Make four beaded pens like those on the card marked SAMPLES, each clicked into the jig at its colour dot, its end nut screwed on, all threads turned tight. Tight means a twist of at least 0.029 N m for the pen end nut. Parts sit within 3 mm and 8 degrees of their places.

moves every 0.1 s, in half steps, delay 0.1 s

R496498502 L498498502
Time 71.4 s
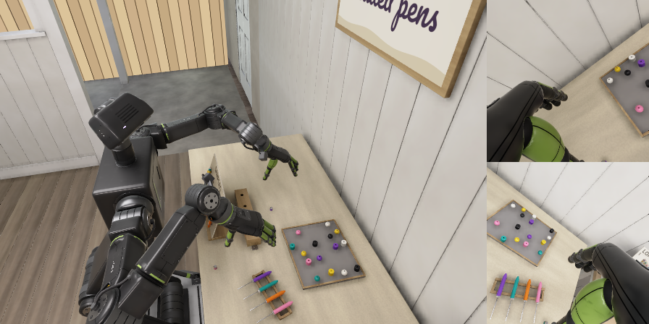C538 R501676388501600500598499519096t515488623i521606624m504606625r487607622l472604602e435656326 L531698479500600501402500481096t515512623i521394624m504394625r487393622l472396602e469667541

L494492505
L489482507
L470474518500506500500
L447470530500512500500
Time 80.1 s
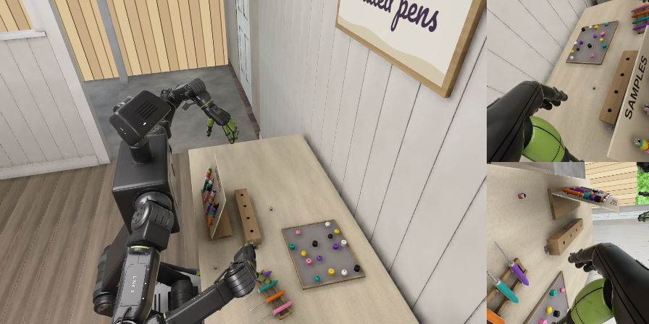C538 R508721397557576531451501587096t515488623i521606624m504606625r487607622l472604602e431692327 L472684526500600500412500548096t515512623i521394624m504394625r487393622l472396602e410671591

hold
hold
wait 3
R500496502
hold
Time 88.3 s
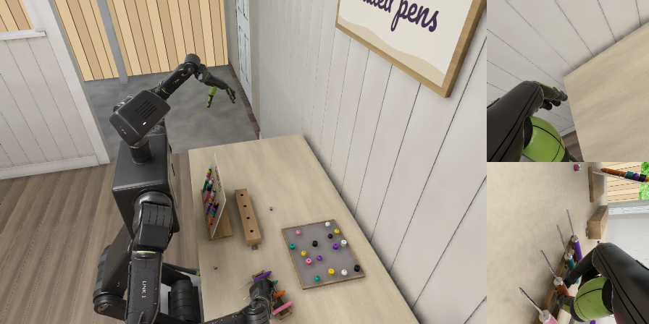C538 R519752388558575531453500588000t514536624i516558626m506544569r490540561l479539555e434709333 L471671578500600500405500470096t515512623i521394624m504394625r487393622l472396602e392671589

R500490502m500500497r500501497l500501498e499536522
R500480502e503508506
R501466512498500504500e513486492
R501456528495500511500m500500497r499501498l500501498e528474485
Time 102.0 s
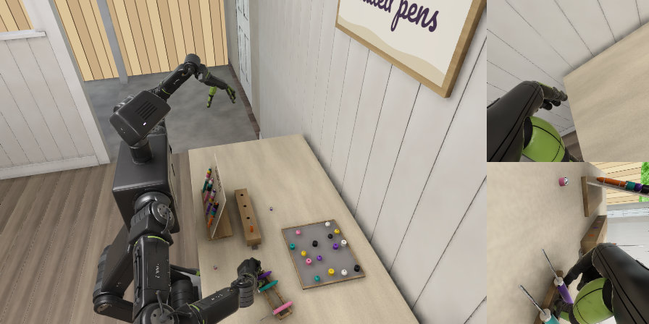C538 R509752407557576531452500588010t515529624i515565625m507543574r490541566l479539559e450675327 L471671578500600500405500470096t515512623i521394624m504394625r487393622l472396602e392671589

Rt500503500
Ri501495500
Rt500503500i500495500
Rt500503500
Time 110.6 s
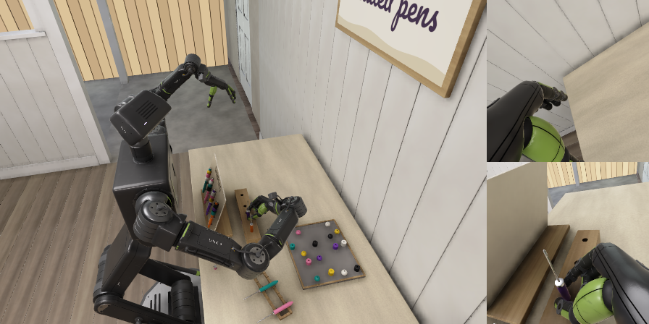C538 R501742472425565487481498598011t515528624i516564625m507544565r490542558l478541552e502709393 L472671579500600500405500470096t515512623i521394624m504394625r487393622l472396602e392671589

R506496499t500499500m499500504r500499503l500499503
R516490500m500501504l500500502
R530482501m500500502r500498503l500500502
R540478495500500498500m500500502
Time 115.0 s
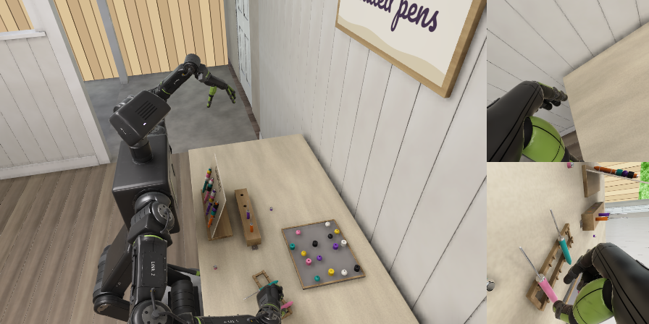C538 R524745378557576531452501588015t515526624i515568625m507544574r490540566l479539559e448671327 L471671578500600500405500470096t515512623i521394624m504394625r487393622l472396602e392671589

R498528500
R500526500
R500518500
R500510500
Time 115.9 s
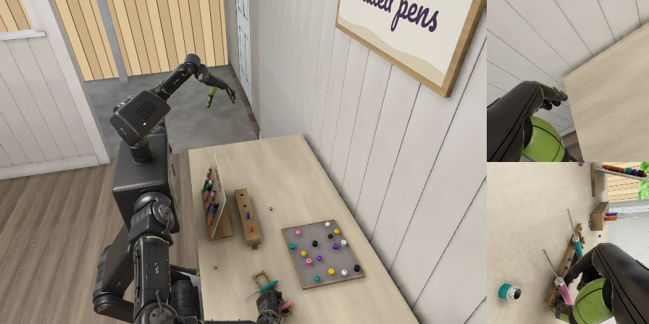C538 R524752378557576531452500588015t515526624i515568626m507544574r490540566l479539559e450674327 L471671578500600500405500470096t515512623i521394624m504394625r487393622l472396602e392671589

Rt500504500i500494500
Rt500506500i500495500
Ri500495500
Rt500504500i501494500
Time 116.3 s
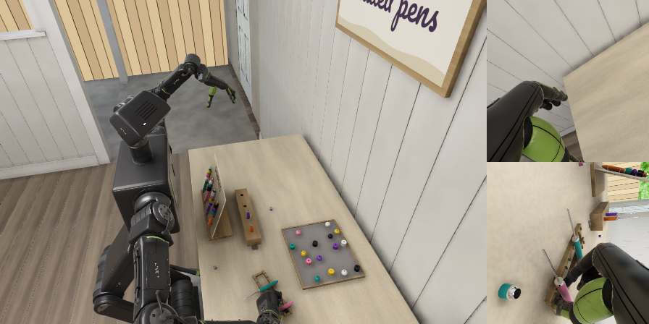C538 R524752378557576531452500588007t515531625i516561626m507544574r490540566l479539559e450674327 L471671578500600500405500470096t515512623i521394624m504394625r487393622l472396602e392671589

Rt500505500i501494500
Rt500505500i501494500
Rt500503499i500496499
Rt501508497i501491496m500500498r500501499l500500499
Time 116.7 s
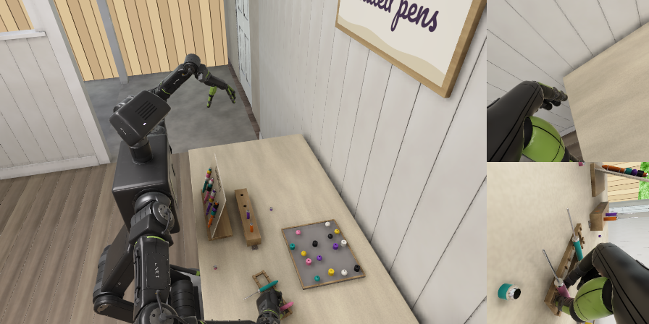C538 R524752378557576531452500588002t515534625i516557627m506544574r490540566l479539559e450674327 L471671578500600500405500470096t515512623i521394624m504394625r487393622l472396602e392671589

Rt502514495i502486494m500500497r500500497l500500497
Rt502515495i503486494l501500497
R498492500t502516495m500500497r500500497
R498482500t502515495m500500497r500500497l501501498
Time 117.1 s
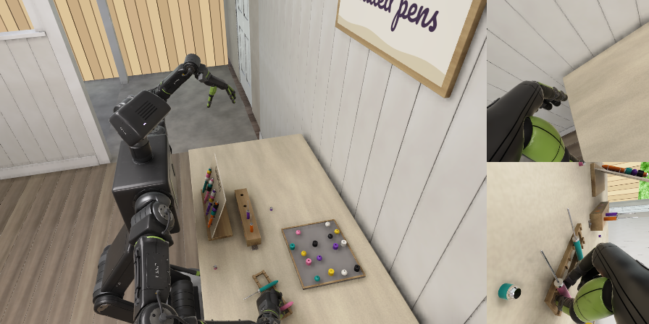C538 R524752378557576531452500588000t515534624i517556625m507544572r490540563l479539557e450674327 L471671578500600500405500470096t515512623i521394624m504394625r487393622l472396602e392671589

R499470508m500500497l500500498
R499464524498500502500i501486495m500500497r500500497l500500498
R497462547495500509500m500500497r500500497l500500498
R496464571494502519500
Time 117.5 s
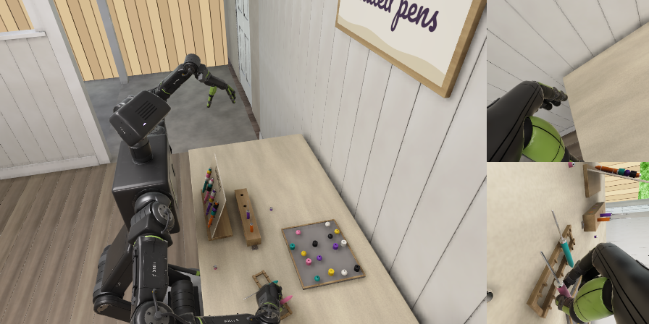C538 R524746382556577530452500588000t515535624i516556626m507544568r491540560l479539554e449672327 L471671578500600501405500470096t515512623i521394624m504394625r487393622l472396602e392671589

R496468587491504529500m500500497r499501498l500501498
R496474587490506533500
R497478583488506536500
R497478583488506536500m500501498r500501499l500501499
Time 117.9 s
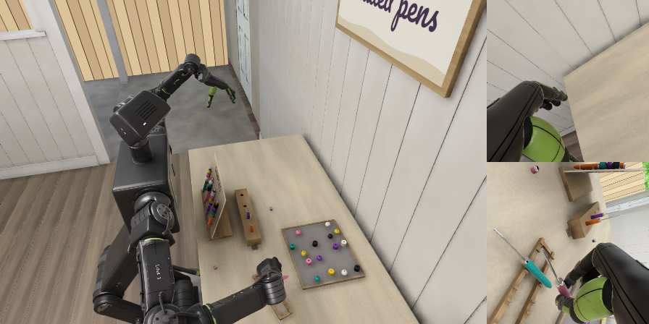C538 R522740399540589523455497589000t515535624i516556626m507544565r490540558l479540552e454678329 L471671578500600500405500470096t515512623i521394624m504394625r487393622l472396602e392671589

R497480583488506536500e575550538
R497482583488506536500
R498482585488506534500r500501499l500501499
R496486585488508534500
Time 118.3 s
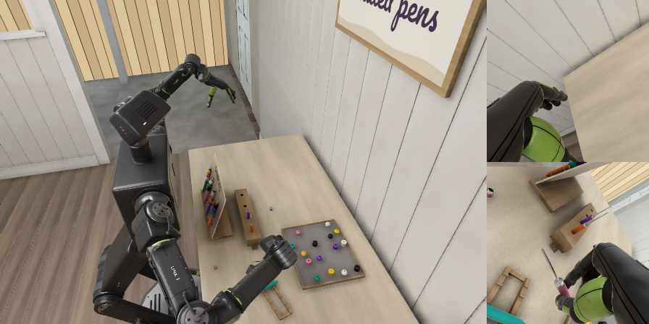C538 R520737417516598513460494591001t515535624i516556626m507545563r490541557l478541551e470690337 L472671578500600501405500470096t515512623i521394624m504394625r487393622l472396602e392671589

R495484583488508534500
R495486583488506536500r500502499
R497486583490506535500
R495486583490506533500
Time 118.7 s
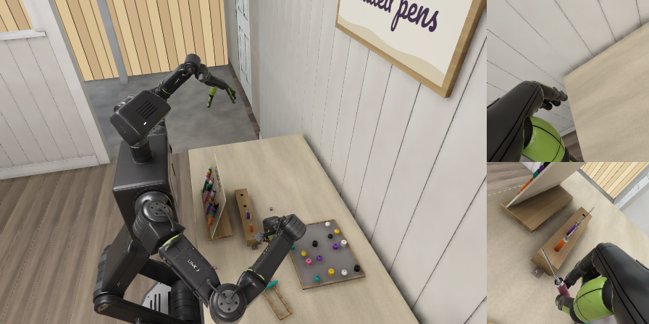C538 R518734435490599503466493594001t515535624i516556626m507545563r490543556l478542551e487696352 L472671579500600500405500470096t515512623i521394624m504394625r487393622l472396602e392671589

R495488581488506534500
R495488581488506534500
R495488583490506533500
R493490583490506533500
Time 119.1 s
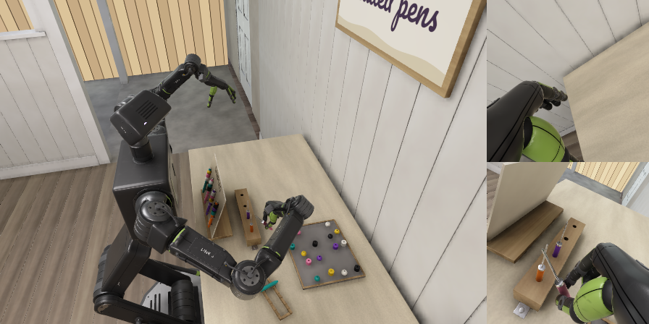C538 R517731453465593495472494596001t515535624i516556626m507545563r490543556l478542551e499699370 L472671579500600500405500470096t515512623i521394624m504394625r487393622l472396602e392671589

R495490581490504533500
R495490579488504534500
R495492581488506534500
R493494583490506533500
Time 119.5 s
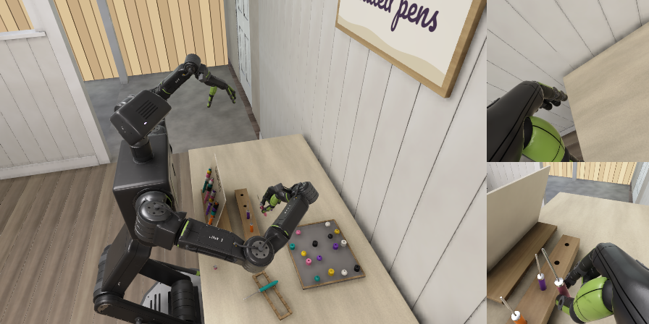C538 R515729471441580488476497597001t515535624i516556626m507545563r490543556l478542551e506699391 L472671579500600500405500470096t515512623i521394624m504394625r487393622l472396602e392671589

R493494581491506529500
R492494575492504521500
R493496559495502513500
R494500539
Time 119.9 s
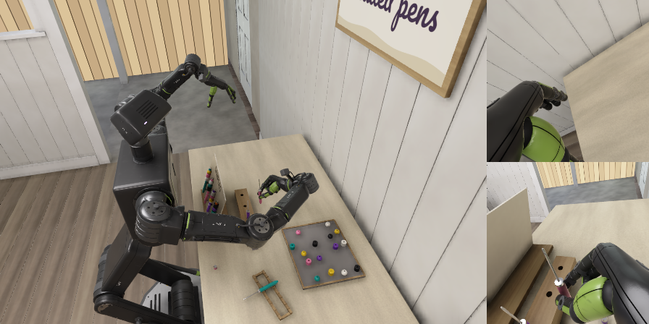C538 R513728488426566486480499598001t515535624i516556626m507545563r490543556l478542551e507698413 L472672579500600500405500470096t515512623i521394624m504394625r487393622l472396602e392671589

R496502519
R499500506
hold
hold
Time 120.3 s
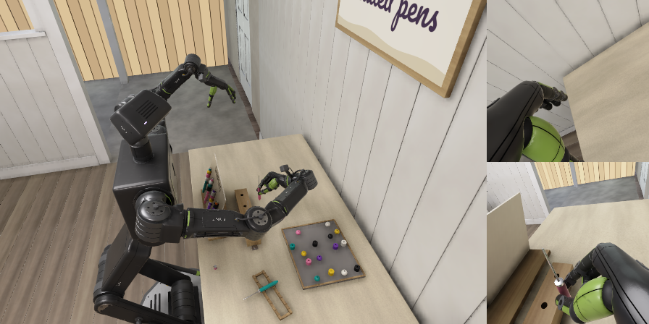C538 R512728493425565486480499598001t515535624i516556626m507545563r490543556l478542551e506698420 L472671579500600500405500470096t515512623i521394624m504394625r487393622l472396602e392671589

hold
hold
R498498496
R495498494
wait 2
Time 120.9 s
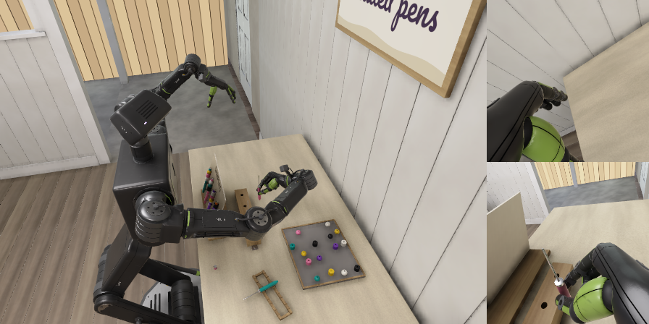C538 R512728493426565486480499598001t515535624i516556626m507545563r490543556l478542551e506698419 L472671579500600500405500470096t515512623i521394624m504394625r487393622l472396602e392671589

hold
R494498497
R487498495
R477498493500500502500
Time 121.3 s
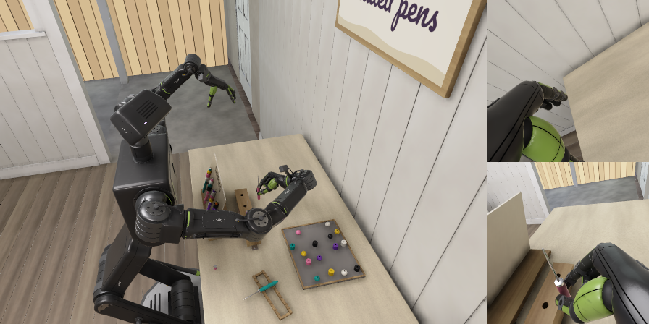C538 R511728492426565486480499598001t515535624i516556626m507545563r490543556l478542551e506698419 L472672579500600500405500470096t515512623i521394624m504394625r487393622l472396602e392671589

R469498489
R458502489
R452504487500500502500
R456502489
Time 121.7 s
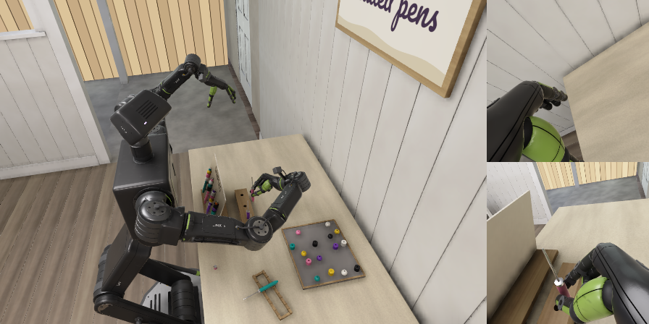C538 R504729491425565486480499598001t515535624i516556626m507545563r490543556l478542551e506701413 L472671579500600500405500470096t515512623i521394624m504394625r487393622l472396602e392671589

R465502492
R475502495
R483502496
R492502497
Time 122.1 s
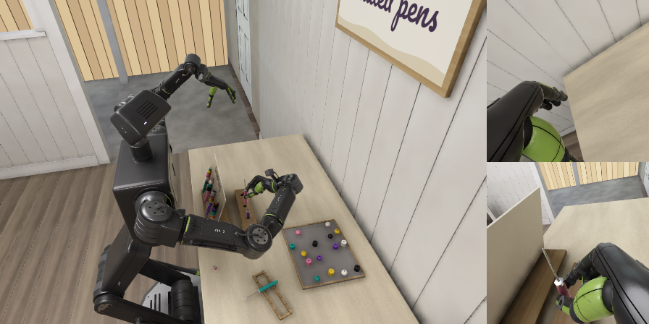C538 R498730489425564486480499598001t515535624i516556626m507545563r490543556l478542551e505704407 L472671579500600500405500470096t515512623i521394624m504394625r487393622l472396602e392671589

R498502496
R498508496
R498512498
R500514498
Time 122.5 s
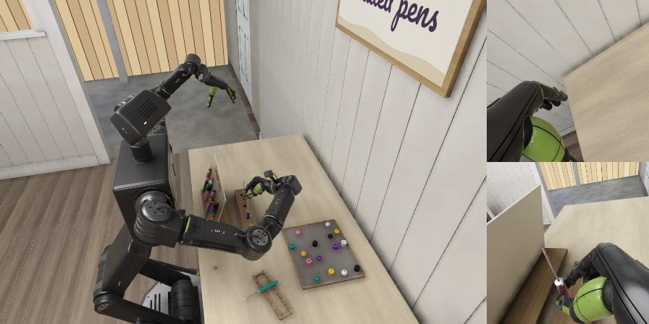C538 R497731489424564486480499598001t515535624i516556626m507545563r490543556l478542551e505705406 L472671579500600500405500470096t515512623i521394624m504394625r487393622l472396602e392671589

R500516498
R498514498
R496510498
hold
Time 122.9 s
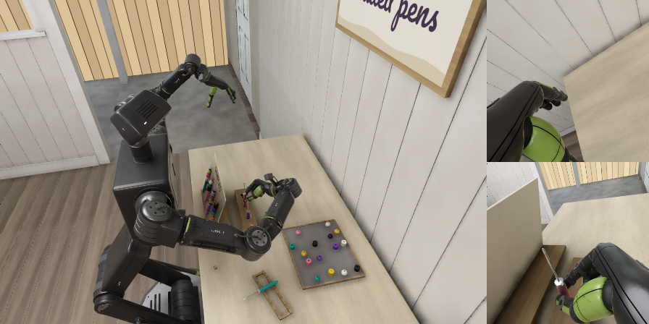C538 R497735489424564486480499598001t515535624i516556626m507545563r490543556l478542551e504706407 L472671579500600500405500470096t515512623i521394624m504394625r487393622l472396602e392671589

hold
R500498496
hold
hold
hold
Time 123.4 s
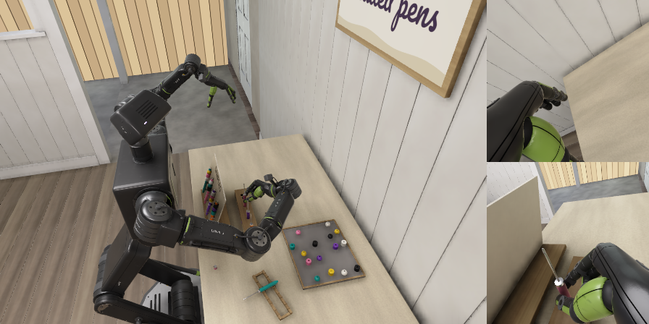C538 R497735489425564486480499598001t515535624i516556626m507545563r490543556l478542551e504707407 L472671579500600500405500470096t515512623i521394624m504394625r487393622l472396602e392671589

R498506498t503523491i504477489r500499501l500500501
R498516498t505534484i507466481
R498520496t505534483i507466480
R498520496502500498500t505534483i506466480
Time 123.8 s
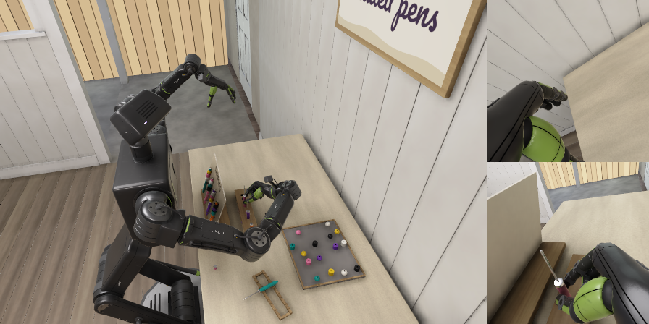C538 R497737489424564486480499598000t515535624i517555625m507545563r490543556l478542551e504707407 L472671579500600500405500470096t515512623i521394624m504394625r487393622l472396602e392671589

R498526496r499501499
R500526496l501500499
R500526496
R500526496 L500498498
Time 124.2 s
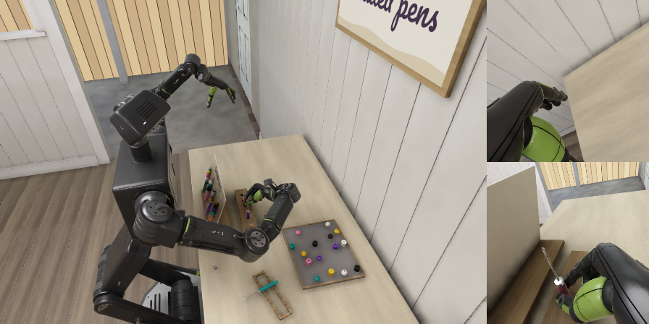C538 R497741489425565486480498598000t516536624i517555625m507545563r490543556l478542551e503709408 L471671579500600500405500470096t515512623i521394624m504394625r487393622l472396602e392671589

R500516496
hold
R499508494
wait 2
R499500494
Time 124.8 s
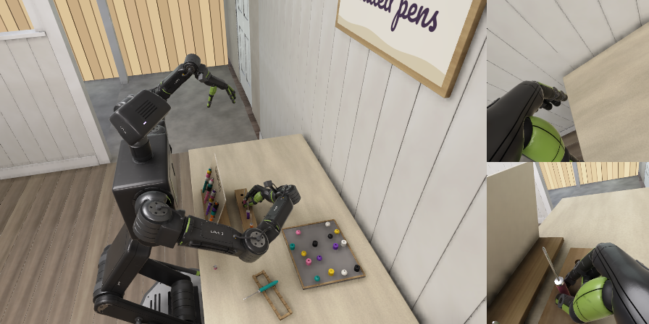C538 R497743489425564486480498598000t516536624i517555625m507545563r490543556l478542551e503710408 L471671579500600500405500470096t515512623i521394624m504394625r487393622l472396602e392671589

R499494494
R500494496
hold
hold
R500494496t502518493i503481492
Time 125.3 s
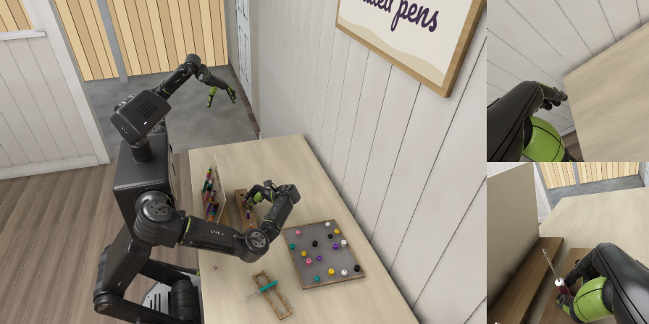C538 R497742489425565486480498598000t515536624i516556625m507545563r490543556l478542551e503710407 L472672579500600500405500470096t515512623i521394624m504394625r487393622l472396602e392671589

Rt501500500i500499500
Rt500498500i499502500
Rt500496500i499503499
Rt500490500i499510499m500500502r500499502l500499501
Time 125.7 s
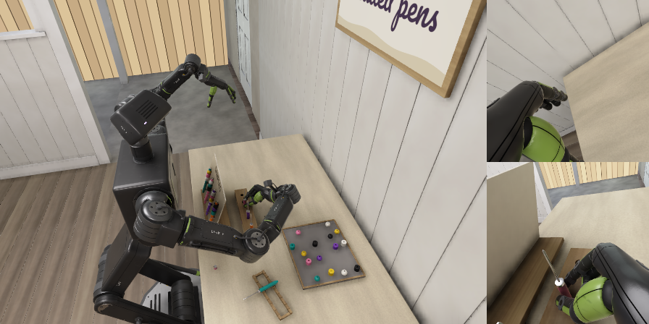C538 R497742489425565486480498598003t515534624i516559626m507545563r490543556l478542551e503709407 L472671579500600500405500470096t515512623i521394624m504394625r487393622l472396602e392671589

Ri499510499m500501504r501496504l501498505
R500496498t500494500m500500505r500499505l500499504
R508494499t500499500i499502500m500497506r500499503l501498504
R518488502m500497505r500501505l500499504
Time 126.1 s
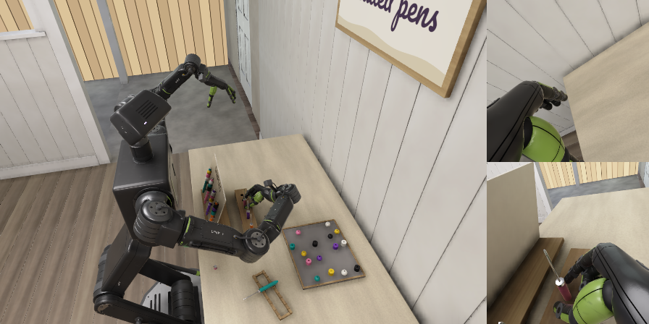C538 R497742489425565486480498598017t515525624i515568625m507545567r490541560l478540555e503709407 L472671579500600500405500470096t515512623i521394624m504394625r487393622l472396602e392671589

R532480500i500499500m500499504
R543470493502500498500m499501504l500500503
R541462467503498490500m499500502r500500502
R527460441506498479500m500500502l501500501
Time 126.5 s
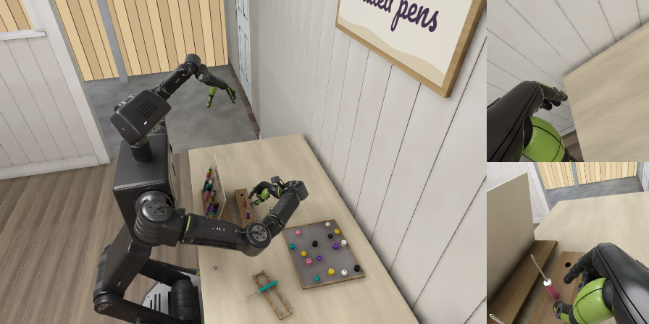C538 R505737489426566487480498598015t515526624i515568625m506543573r490541564l478539558e504706411 L472672579500600500405500470096t515512623i521394624m504394625r487393622l472396602e392671589

R516460426509496473500r500499501e505482421
R507464423513494468500m500501501r500499501e496488414
R501468423512494464500
R500470426512494464500
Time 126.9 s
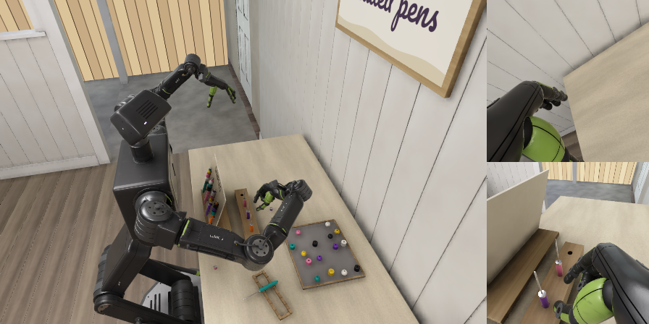C538 R509730473443581490476495597015t515526624i515568625m506543574r490540566l479539559e506701395 L472671578500600500405500470096t515512623i521394624m504394625r487393622l472396602e392671589

R497472424512494466500
R497476422512494466500
R497480420512494466500
R497482420512496466500
